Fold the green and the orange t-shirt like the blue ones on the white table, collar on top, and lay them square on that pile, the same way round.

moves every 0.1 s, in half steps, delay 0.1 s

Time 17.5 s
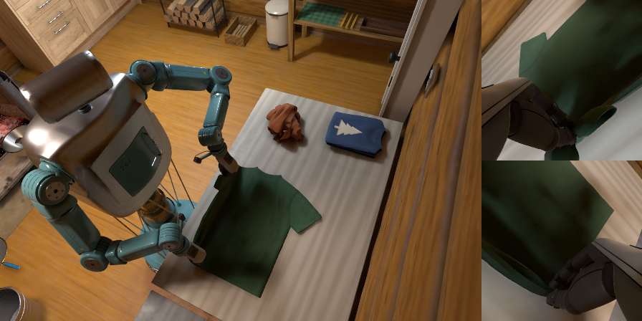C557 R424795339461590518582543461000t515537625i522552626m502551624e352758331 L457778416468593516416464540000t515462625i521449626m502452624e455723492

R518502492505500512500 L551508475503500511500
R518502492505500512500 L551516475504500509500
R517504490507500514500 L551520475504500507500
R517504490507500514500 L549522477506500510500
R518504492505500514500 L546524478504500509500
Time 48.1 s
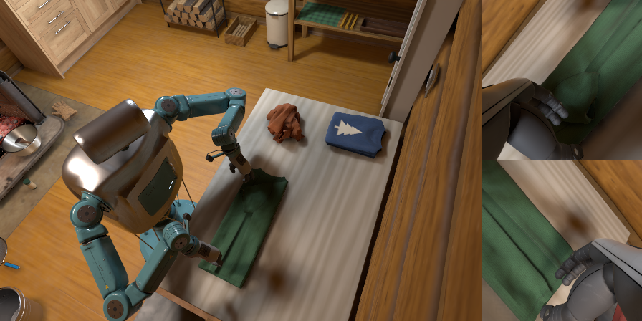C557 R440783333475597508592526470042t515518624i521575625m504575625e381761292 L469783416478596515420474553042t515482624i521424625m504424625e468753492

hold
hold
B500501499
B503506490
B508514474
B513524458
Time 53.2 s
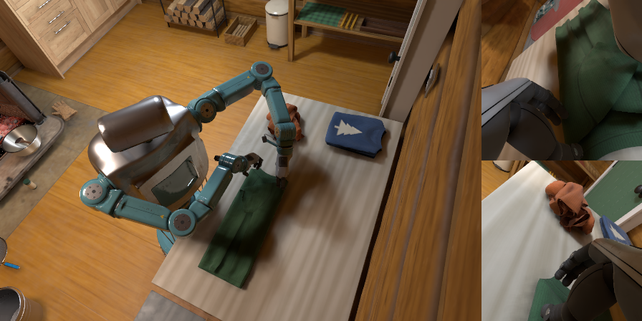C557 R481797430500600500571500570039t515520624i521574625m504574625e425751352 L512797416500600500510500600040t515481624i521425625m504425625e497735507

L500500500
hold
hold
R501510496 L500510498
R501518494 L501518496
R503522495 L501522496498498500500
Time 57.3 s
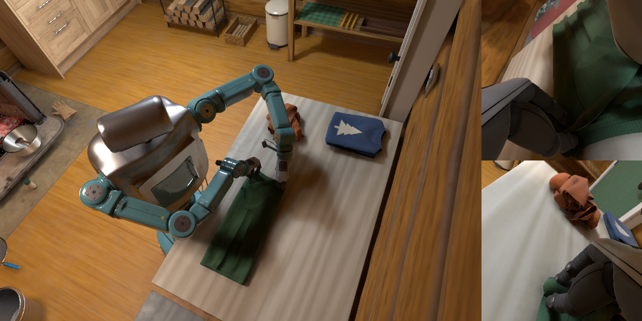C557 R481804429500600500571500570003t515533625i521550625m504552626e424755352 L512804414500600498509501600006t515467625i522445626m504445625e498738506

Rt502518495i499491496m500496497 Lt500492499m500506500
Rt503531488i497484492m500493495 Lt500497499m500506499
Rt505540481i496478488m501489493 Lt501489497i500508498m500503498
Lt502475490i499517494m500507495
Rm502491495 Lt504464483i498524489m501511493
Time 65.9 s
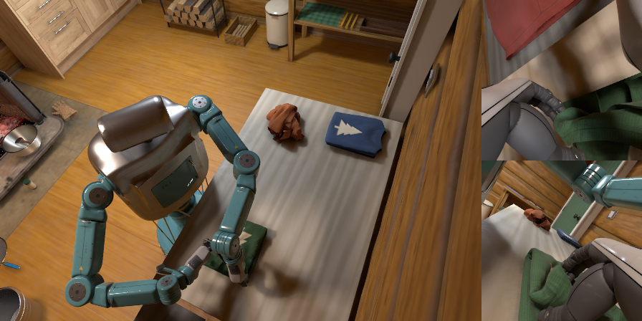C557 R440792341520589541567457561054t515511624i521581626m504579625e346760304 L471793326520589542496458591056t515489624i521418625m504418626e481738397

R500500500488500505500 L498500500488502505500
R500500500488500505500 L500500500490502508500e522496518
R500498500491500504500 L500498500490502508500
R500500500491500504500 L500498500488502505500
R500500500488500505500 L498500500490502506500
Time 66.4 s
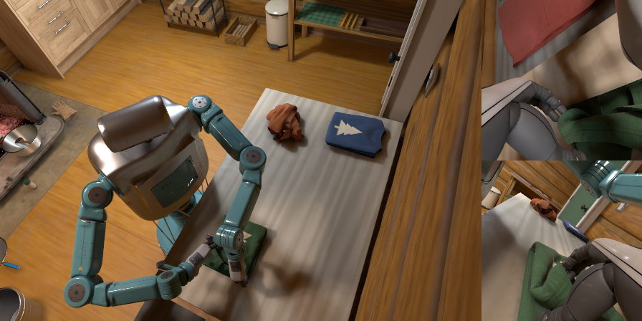C557 R440793340516593532568466565059t515510625i521583625m504584625e347757302 L471792326515593532500467595058t515490624i521416625m504417626e486738401

R500500500488500505500 L500500500490502506500
R500500500490500506500 L500500500490502506500
R500500500491500504500 L500500500491502504500
R500498498493500502500 L500500498493502504500
R500500500495500503500 L500500498495502503500
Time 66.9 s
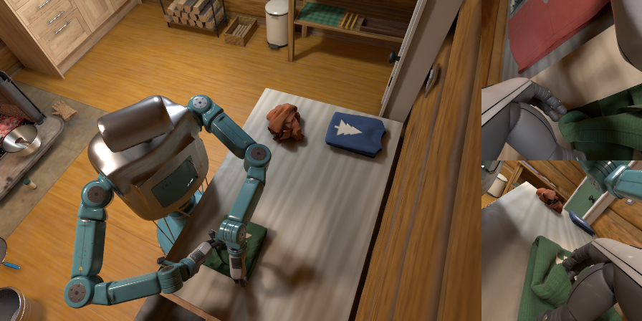C557 R440793340512596524570475567059t515510625i521583625m504584625e349755301 L471793325512596524503475597058t515490624i521416625m504417626e490741405

hold
R500500500
hold
hold
R500490500498500501500t500495500i500506500m500505500 L501498502498500501500t500505500i500495500m500495500
R500480502495500503500t500490500i500510500m500510500 L501496504495502503500t500510500i500490500m500490500
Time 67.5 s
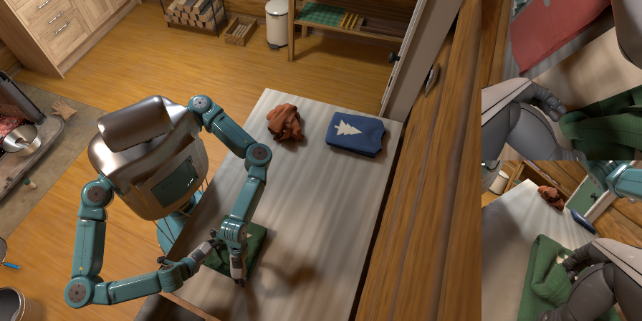C557 R440793339510597522570478568059t515510625i521583626m504584625e350754301 L471793325511597522504477597059t515490624i521416625m504417626e491741406

R501470502491500504500 L503496505490502506500
R501466504489500503500 L505494505490502508500
R501466504488500505500 L504494507488504507500
R501472506488500507500 L504496509486504507500
R503486511484500508500 L506498510484504508500
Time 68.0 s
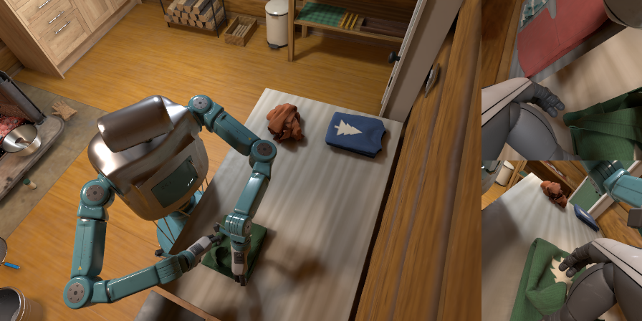C557 R440785340507599514571485569078t515500625i521593626m504593625e353750300 L471791326507599514507486599078t515500624i521407625m504407626e495743411

R507496520481500510500 L506498510484504508500
R510502533479500509500 L506500510484504508500
R512504542479500509500e555486501 L506502510481504510500
R511506540479500509500e557482501 L506502510481504510500
R507510532479500509500 L504502507482504508500
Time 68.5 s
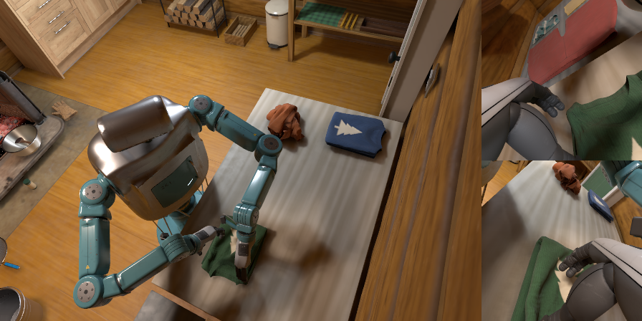C557 R442784347498600495571505570078t515500625i521593626m504593625e363746299 L473791328498600496512504599078t515500624i521407625m504407626e501748421

R501518521481498510500 L503504505484504508500
R500522510482498508500 L501506502484504506500
R497528505484500508500 L501508502486504507500
R495532503484500506500 L501510502486506507500
R496526501486500507500 L501508502486504505500
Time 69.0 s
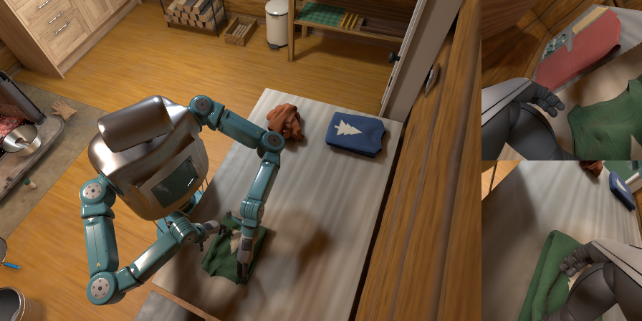C557 R442790350490597478570523568078t515500625i521593626m504593625e374744300 L473792329491598482514519597078t515500624i521407625m504407626e503754429

R496518499490500506500 L498508500491504504500
R490510489495500503500 L496506491495502503500
R485506478 L494506482
R480504464 L488504472e488494474
R477504458 L488504466
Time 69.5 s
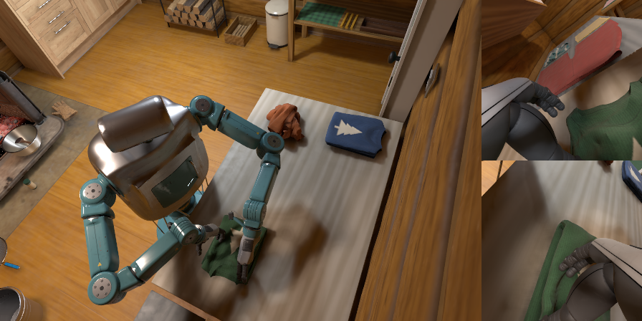C557 R439793347487595472569529566078t515500625i521593626m504593625e374745301 L472794326488597477516525595078t515500624i521407625m504407626e502757430

R476504455 L487504462
R476504455 L487504462
R478504456 L485502461
R478504456500502498500 L483502459
R476504455502502499500 L480502454
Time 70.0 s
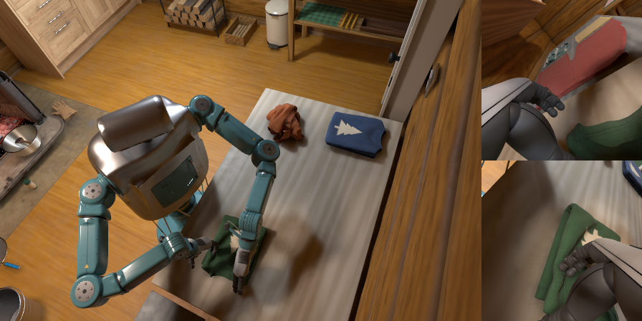C557 R433794336487595472569529566078t515500625i521593626m504593625e362744298 L469795317488597477516525596078t515500624i521407625m504407626e497756421

R474506453502502499500 L477504451
R474506453502502499500 L477504449
R476504453502502499500 L479504452
R479504458502502499500 L481502458
R480504462503504497500 L486502466
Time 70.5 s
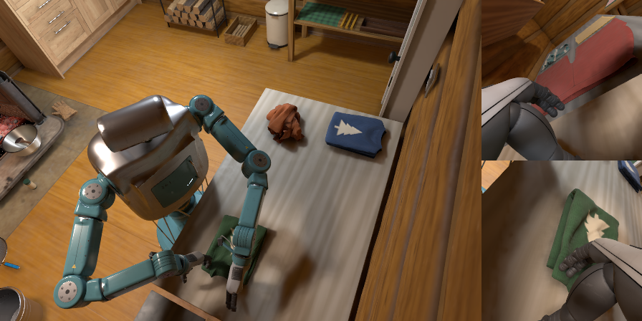C557 R427796323488596475571526566078t515500625i521593626m504593625e349743298 L463796303488597477516525596078t515500624i521407625m504407626e488755409

R483500469503508497500 L491498479500502498500
R483494475505510495500 L494494490503506495500
R483484484508516494500 L497484497506508493500e498468483
R482476488508520492500 L496474499508510494500e502454482
R483468492508520492500 L496466501510512494500e502450484
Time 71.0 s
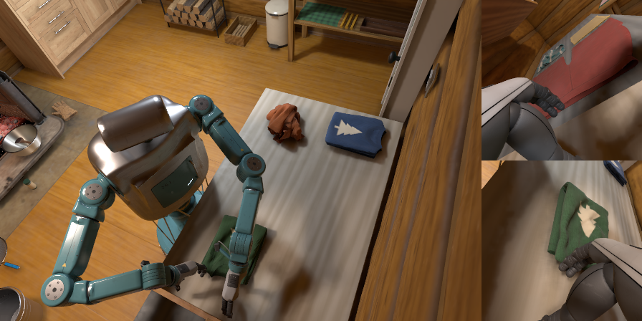C557 R423795316490597480577520561078t515500625i521593626m504593625e340742299 L461795300490597480520522595078t515500624i521407625m504407626e483751403

R485466494508518492500 L497466503510510494500e499456485
R488470499506514493500 L497470503507508496500e500466492
R492478500503510497500 L497478503505506497500e499480496
R496488501502506499500 L498490501
L500496500
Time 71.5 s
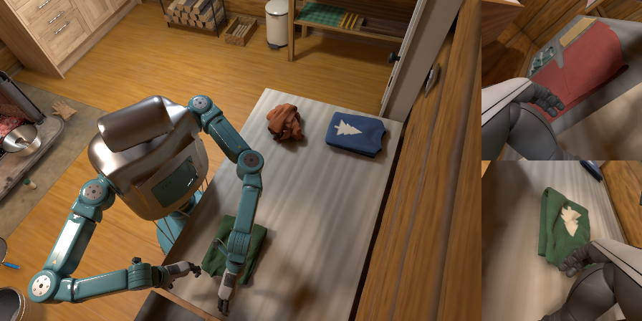C557 R419787316494599487586512549078t515500625i521593626m504593625e332738301 L460787301494599487529514595078t515500624i521407625m504407626e484742400

hold
hold
R504498501500506500500t500504500i500495500m500494500 L501498502500502498500t500494500i500506500m500505500
R506496501500514498500t500509500i500489500m500489500 L503498505502504499500t500488500i500511500m500511500
R507492504503522497500t500510500i500489500m500488500 L505496505502506499500t500487500i500512500m500512500
R509490506503528497500t500510500i500495500m500495500 L504494507503508497500t500497500i500502500m500501500e500488498
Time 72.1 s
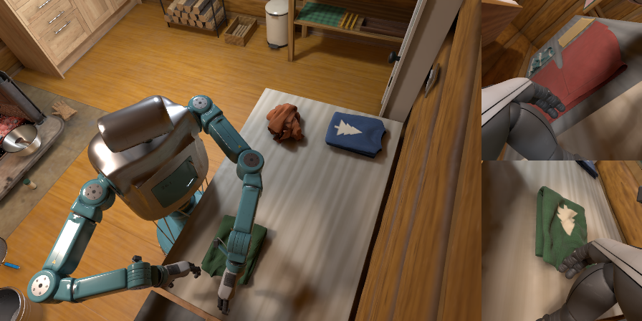C557 R420786316494599488589511545069t515504625i521587626m504588625e331738301 L460786301494599488531513594067t515494624i521413625m504412626e484741400

R511488507503534495500t500508500i500495500m500495500 L506494510505512495500t501486499i500509499m500504499
R512488509503536495500i500494499 L508494510505512495500t500497500i500504500m500504500e499484498
R512490509505538495500t500499500i500498500m500498500 L508494510505512497500t500499500i500502500m500502500e500488498
R513490507505538495500t500501500i500499500m500499500 L508494510505512497500t500503500i500499500m500502500
R513492507503540495500t501514498i500491499m500495499 L507496512507512498500t500501500
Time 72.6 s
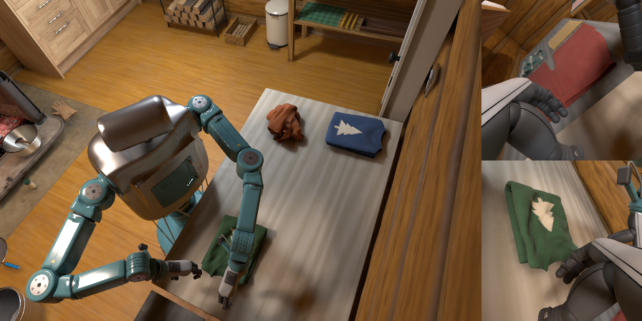C557 R422783318495600493598506516049t515514625i521578625m504579625e331738301 L462785303496600492540509591048t515484624i521422625m504420625e484738399

R512492509503540495500t500501500i500499500m500499500e511498497 L505496512507512498500
R512494511503540495500t500498500i500503500e514500495 L505496512505512495500
R512496511505538495500e518504494 L508498510505512495500
R512498511505538495500m500501500 L508498510505512497500
R510498509503538497500 L506500510505512497500
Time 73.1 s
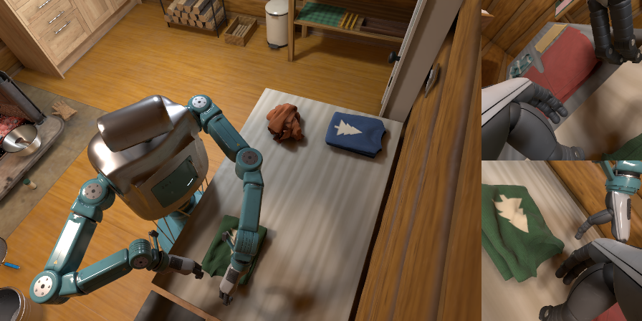C557 R426782321498600498598501481047t515516625i521578625m504578625e334738300 L464784307499600498550502586049t515485624i521421625m504421625e483737398

R512500511502538499500 L505498512503508497500
R512502511500536498500 L505500514502506499500
R514502512500536500500 L507502514500504500500
R514502512500536500500 L505502514500504500500
R513504513500536500500 L505502512500504500500
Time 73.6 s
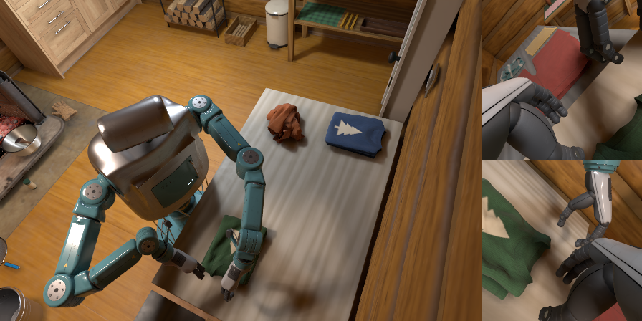C557 R429782323500600500586500449048t515516625i521579625m504578625e344742298 L465784310501600500556500583049t515485624i521421625m504421625e484737399

R511506513500536500500 L503502511
R512506511500536500500 L505504514500504500500
R514508512500536500500e563510505 L505504514
R513508513500536500500e564508507 L503504511500504500500
R513508513498536500500e564502507 L503504511500504500500
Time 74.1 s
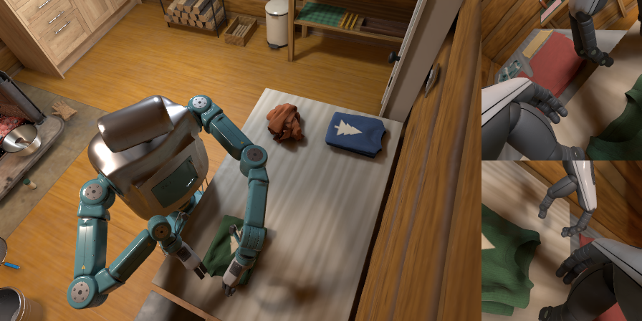C557 R432783327500600500565500424048t515516625i521579625m504578625e360746299 L467784313501600500559500581049t515485624i521421625m504421625e487738402

R511510513500534502500e562494509 L503504513501504502500
R511508513500534502500e557488510 L503504513501504502500
R511510513500536500500e557478510 L503506511500504500500
R511510513500536500500e555464509 L503506511
R512512511500530500500e549464510 L505510512500502500500
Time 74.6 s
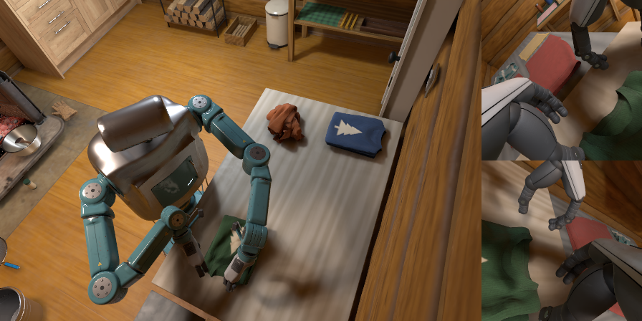C557 R435785330500600500537500407048t515516625i521579625m504578625e376744301 L467786316500600500562500578049t515485624i521421625m504421625e489739404

R512514511500524500500e542474512 L505512512500504500500
R511522513500520500500e538484513 L503520513
R511524513500518500500e536488513 L501524513
R510526511500518500500e530496513 L502526511
R508524510500516500500e526502512 L504524509500502500500
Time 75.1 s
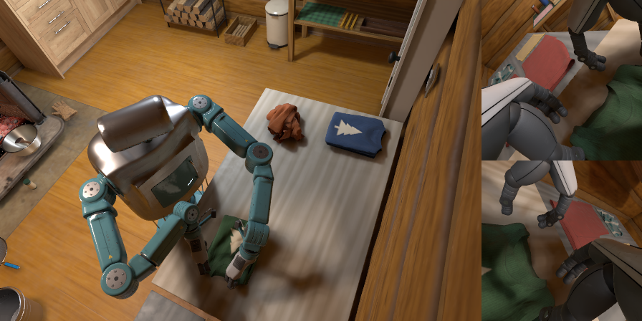C557 R438790333500600500517500401048t515516625i521579625m504578625e387737304 L468789319500600500564500577049t515485624i521421625m504421625e492741407

R506520508500512500500e520500511 L502520507
R505514505500508500500e515496508 L501516504
R503506503e507496504 L500508502
Re502498500
L500500500
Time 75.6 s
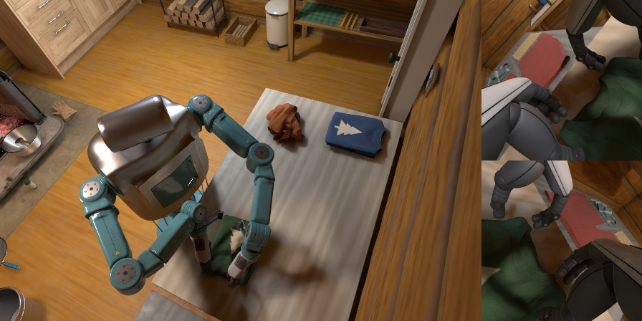C557 R440795335500600499505499400048t515516625i521579625m504578625e392737307 L469795321500600500564500577049t515485624i521421625m504421625e492744409

hold
hold
R500514498e502494500 L500512500
R502526499502502500500e506488501 L498524500
R502530499e510484502 L498532501
R502528499e510484502 L498530501
